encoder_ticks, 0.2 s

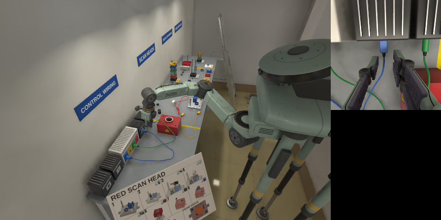R joints 50 104 -80 95 98 -93 -132, 778 -10 932, 15 0 -99, -2 -100 0, 28. Torso joints 602. Base. Camera 376 703 1672, 29 -74 -61, -95 -32 -5
2622,3230,1140,3132,3166,994,546,28,602,0,0,2048

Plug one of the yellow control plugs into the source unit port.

2721,3254,1178,3258,3117,1067,683,31,601,0,0,2048
